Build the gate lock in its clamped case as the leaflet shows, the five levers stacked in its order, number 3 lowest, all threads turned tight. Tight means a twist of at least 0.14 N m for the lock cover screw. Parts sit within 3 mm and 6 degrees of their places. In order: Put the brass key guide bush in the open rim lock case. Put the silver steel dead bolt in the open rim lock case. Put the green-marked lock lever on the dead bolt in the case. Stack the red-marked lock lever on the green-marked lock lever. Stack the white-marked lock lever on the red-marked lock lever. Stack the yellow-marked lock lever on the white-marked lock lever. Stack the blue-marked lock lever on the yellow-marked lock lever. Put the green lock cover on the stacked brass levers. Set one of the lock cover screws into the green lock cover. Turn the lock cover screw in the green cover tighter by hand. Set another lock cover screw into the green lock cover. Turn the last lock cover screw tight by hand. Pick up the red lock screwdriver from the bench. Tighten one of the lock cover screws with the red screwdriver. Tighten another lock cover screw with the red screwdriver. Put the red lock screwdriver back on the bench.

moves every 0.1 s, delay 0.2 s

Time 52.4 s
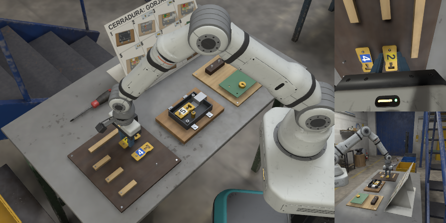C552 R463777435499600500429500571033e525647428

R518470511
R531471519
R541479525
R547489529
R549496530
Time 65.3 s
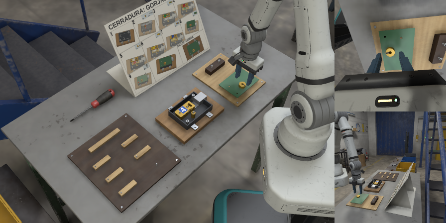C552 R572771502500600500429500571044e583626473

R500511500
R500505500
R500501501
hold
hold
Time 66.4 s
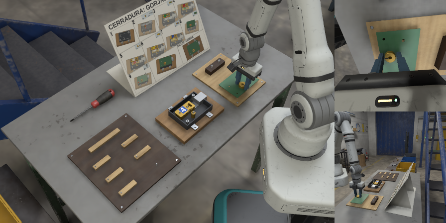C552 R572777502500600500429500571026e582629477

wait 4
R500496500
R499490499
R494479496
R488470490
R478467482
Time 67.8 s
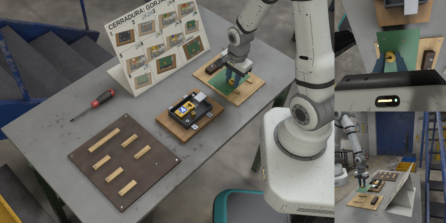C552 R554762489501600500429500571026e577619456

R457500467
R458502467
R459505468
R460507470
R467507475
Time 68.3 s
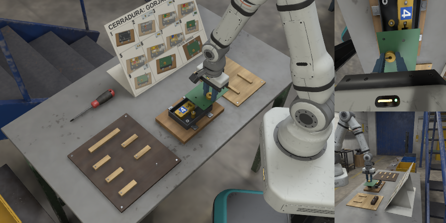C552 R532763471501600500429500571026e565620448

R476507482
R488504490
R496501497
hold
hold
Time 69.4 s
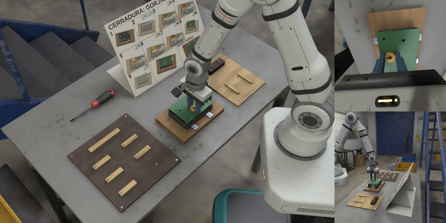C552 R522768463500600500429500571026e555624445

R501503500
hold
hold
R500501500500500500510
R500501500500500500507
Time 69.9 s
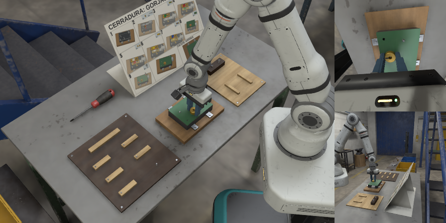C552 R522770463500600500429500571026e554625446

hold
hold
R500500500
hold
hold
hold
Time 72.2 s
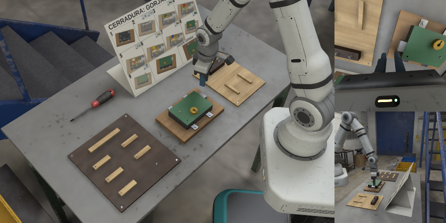C552 R533764497500600499477499403020e566625462

R510500528500447500500
R510501529500447500500
R510501529500447500500
R510502529500447500500
R510504529500447500500
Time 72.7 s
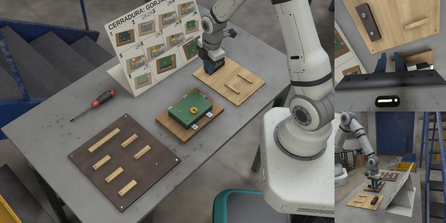C552 R539764512500600500568500426020e569628469

R509505528501449500500
R507504522501458500500
R505503515500470500500
R503502508500484500500
hold
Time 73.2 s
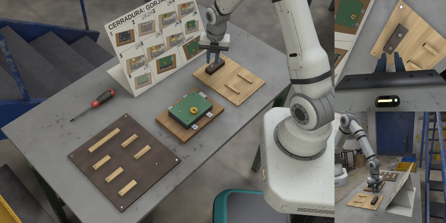C552 R543766525500600500600500497020e571633477

R500499501501499500500
R500499500
hold
R500501500
R500507500
R500514501
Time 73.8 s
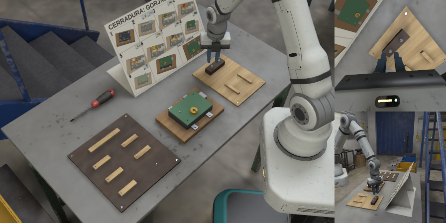C552 R543767526500600500600500503020e571633477

R500515501
R500512501
R500507500
R500504499
R500502500
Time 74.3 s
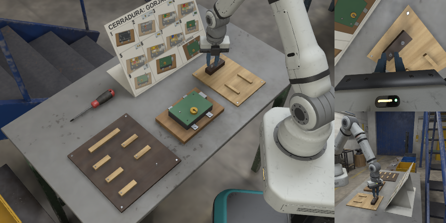C552 R543773526500600500600500503020e569636481

hold
hold
hold
R500499500500500500480
hold
R500500500
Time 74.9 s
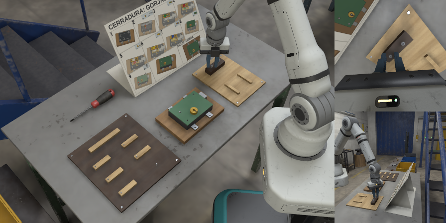C552 R543773526500600500600500503020e569637481

hold
hold
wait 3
R500498500
R500496500
R500491500
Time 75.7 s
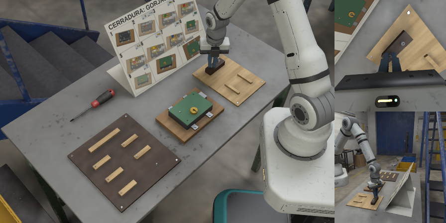C552 R543773526500600500600500503008e569637481

R500487498
R497480490500496500500
R492475479500492500500
R487478466499488500500
R484485456499484500500
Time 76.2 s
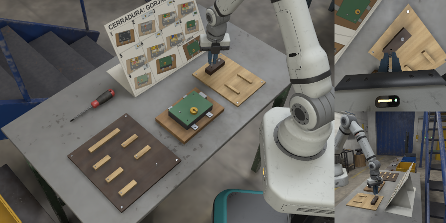C552 R542765522500600501600500508008e571631474

R482493452500482500500
R482497450500482500500
R482499450499482500500
R481500451499482500500
R481500451499481501500
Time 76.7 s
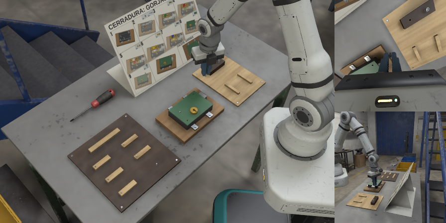C552 R533761497500600501592499538008e567624459

R482500450499481501500
R482501450499482500500
R481502450500482500500
R481505451500482500500
R483508453499483500500
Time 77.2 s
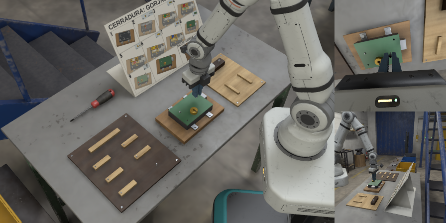C552 R523761471500600501574499567008e562621446

R486509463499486500500
R489507473499490501500
R494504486499495501500
hold
R500500500
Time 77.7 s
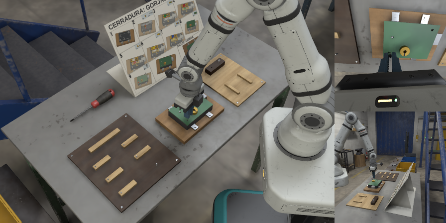C552 R516765453500600500558500582008e555622438

R500500500
hold
R500502500499500501500
R500504500498500502500
R501505500
R500504500500500501500
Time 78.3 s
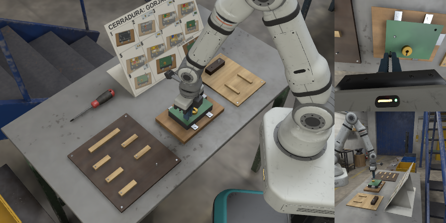C552 R516765453499600499558501582008e555623439

R500504500500500501500
R500503500
hold
R500501500
hold
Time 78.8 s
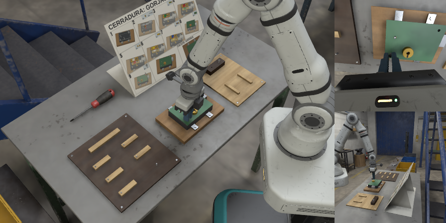C552 R516767453497600498558503582008e554623440

hold
R500503500
R500506500
R500506500
R500504500
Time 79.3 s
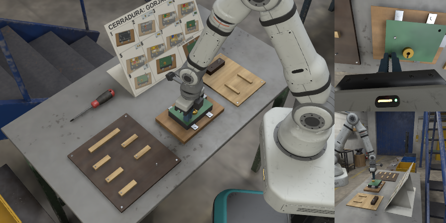C552 R516768453497600498558503582008e552624440

hold
hold
R500503500501500498500
R500503500502503497500
R500503500501523498500
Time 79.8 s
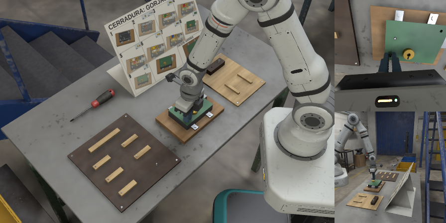C552 R516769453497600499558503582007e552625440

R500503500500544499500
R500503500500555500500
R500503500500557500500
R500503500500558500500
R499503500500558500500
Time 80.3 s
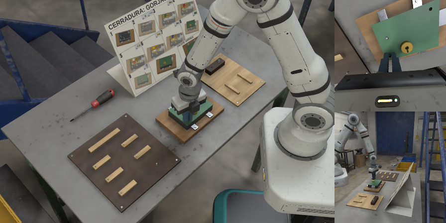C552 R516769453500600500594500533008e551625440

R499503500500558500500
R499503500500557500500
R499502500500557500500
R499502500500558500500
R499502500500558500500
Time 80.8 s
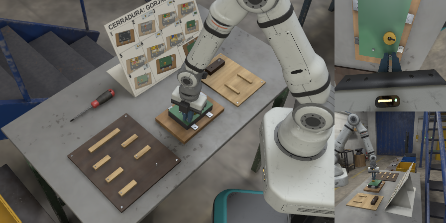C552 R516769453500600500577500436008e551625440

R499502500500558500500
R499502500500558500500
R499502500500558500500
R499502500500558500500
R499502501501557500500
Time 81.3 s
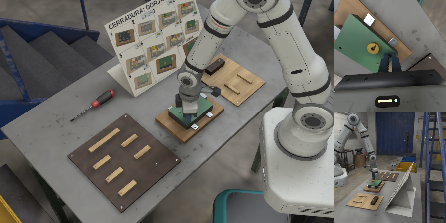C552 R516769453500600500483500401008e551625440

R499502501501557500500
R499502501500558500500
R499502501500558501500
R499502501501558500500
R499502501501558500500
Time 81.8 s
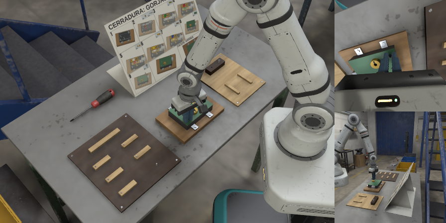C552 R516769453500600499407500464008e551625440

R499502501500558500500
R499502501500557501500
R500502501501557501500
R500502501501558500500
R500502501500558500500
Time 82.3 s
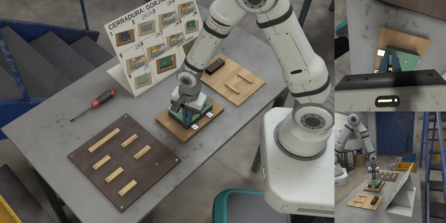C552 R516769453500600500421500562008e551625440

R500502501500558500500
R500501501501554500510
R500501501501535500507
hold
R500501500
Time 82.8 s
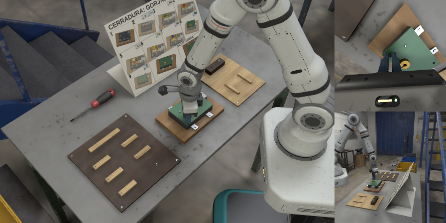C552 R516769453500600500508500600014e551625440

R500500499500496500500
R500500500500477500500
R500500500500456500500
R500500500500446500500
R500500500500444500500
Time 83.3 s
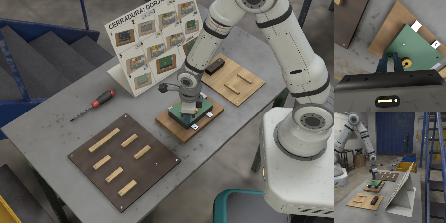C552 R516770454500600500491500600015e551625440

R500499500500443500500
R500499500500443499500
R500500500500443499500
R500500500500443500500
R500500500499443500500
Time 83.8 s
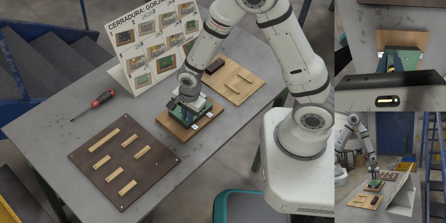C552 R516770453500600500410500544015e551625440

R501500500500443500500
R500500500500443500500
R500500500500443500500
R500500500500443500500
R501500500500443500500
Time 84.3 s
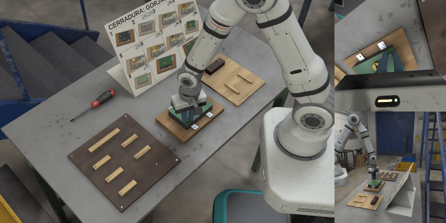C552 R516770453500600500417500445015e551625440

R500500500500443499500
R500500500500443499500
R500500500500443500500
R500500500500444500500
R500499500500444500500
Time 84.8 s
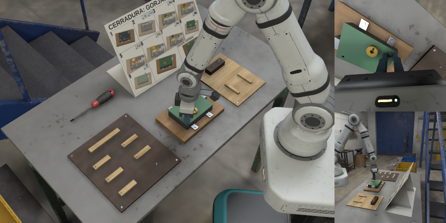C552 R516770453500600500505500400015e551625440

R500500500500443500500
R500500500500443500500
R501500500500443500500
R500500500500443500500
R500500500500443500500
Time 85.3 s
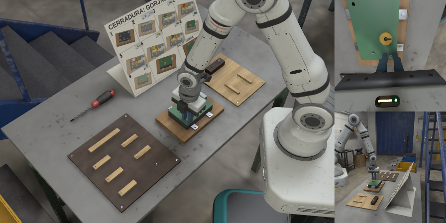C552 R516770454500600500588500453015e551625440

R500500500500443500500
R500499500500443500500
R500499500500443500500
R500500500500447500500
R500500500500466500500
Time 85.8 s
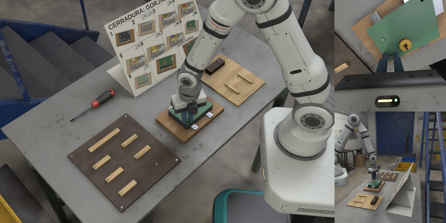C552 R516770454500600500585500552015e551625440

hold
R500500500500498500500
R501500500500500500485
hold
hold
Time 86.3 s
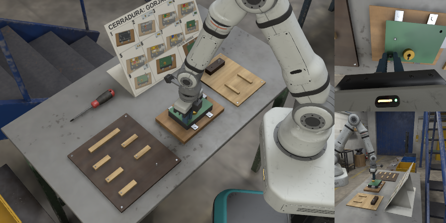C552 R516770453500600500557500582015e551625440

hold
hold
hold
R500500500500523500500
R500500500500546500500
R500500500500556500500
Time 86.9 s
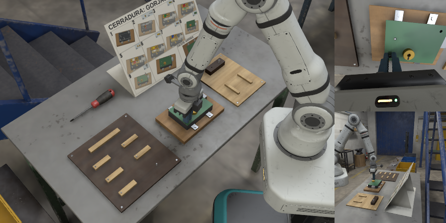C552 R516770453500600500560500580008e551625440

R500500500500557500500
R500500500500557500500
R500500500500557500500
R499500500500557500500
R499500500500557500500
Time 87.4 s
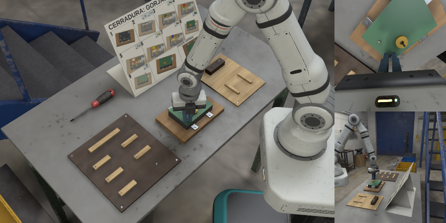C552 R516770454500600500600500492008e551625440

R499500500500557500500
R499500500500557500500
R499500500500557500500
R499500500501557500500
R499500500501557500500
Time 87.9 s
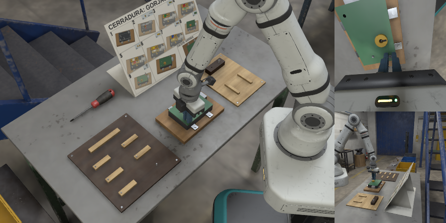C552 R516770453500600500544500410008e551625440

R499500500500557501500
R499500501500557501500
R499500501500557501500
R499500501501558500500
R499500501501558500500
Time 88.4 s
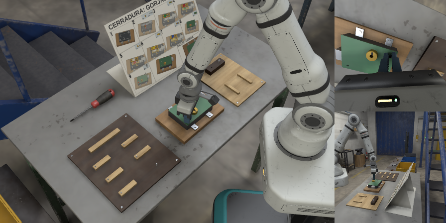C552 R516770453500600500445500416008e551625440

R499500501500557500500
R499500501500557501500
R499500501501557501500
R499500501501557500500
R499500501500557500500
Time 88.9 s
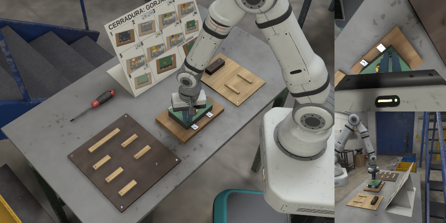C552 R516770453500600500400500505008e551625440

R500500501500557501500
R500500501501557501500
R500500501501557500500
R500500501500557500500
R500500501500553500510
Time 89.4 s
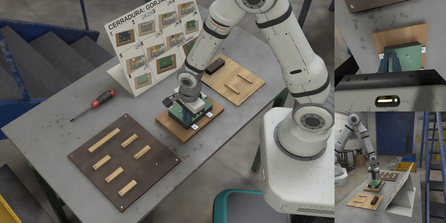C552 R516770453500600500453500588008e551625440

R500500501500534500507
R500500500500513500500
R500500500
R500499500501496500500
R500499500501477500500
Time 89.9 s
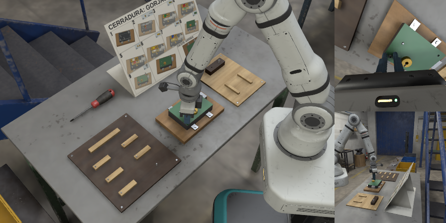C552 R516770453500600500513500599015e551625440

R500500500500456500500
R500500500499446500500
R500500500500444500500
R500500500500443500500
R501500500500443500500
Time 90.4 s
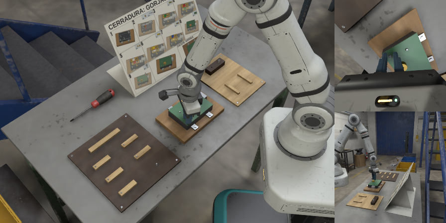C552 R516770454500600500453500588015e551625440

R500500500500443500500
R500500500500443500500
R500500500500443499500
R500500500500443499500
R500499500500443500500
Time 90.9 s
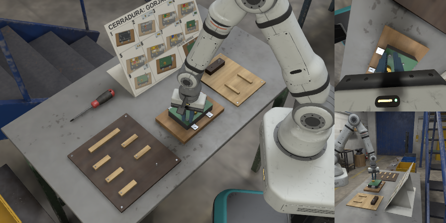C552 R516770453500600500400500504015e551625440

R500499500499443500500
R501500500500443500500
R500500500500443500500
R500500500500443500500
R500500500500443500500
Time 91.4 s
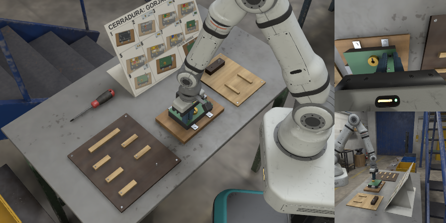C552 R516770454500600500446500416015e551625440

R500500500500443500500
R500500500500443500500
R500500500500444500500
R501500500500444500500
R500499500500443500500
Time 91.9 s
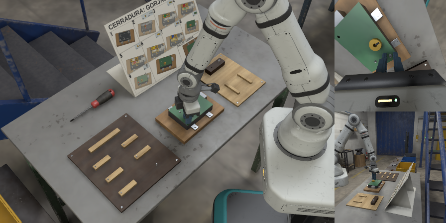C552 R516770453499600500545500411015e551625440

R500499500500443500500
R500500500500443500500
R500500500500443500500
R500500500500443500500
R500500500500443500500
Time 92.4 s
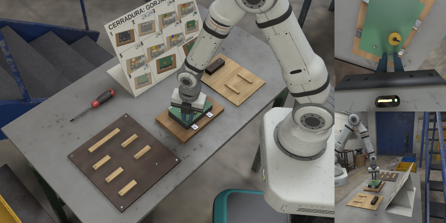C552 R516770453500600500600500493015e551625440

R500500500500443500500
R500500500500447500500
R500500500500466500500
hold
R500499500500498500500
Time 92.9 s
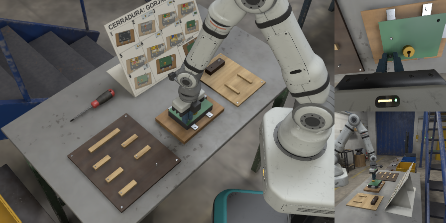C552 R516770453500600500561500579015e551625440

R501499500500500500485
hold
R500500500
hold
hold
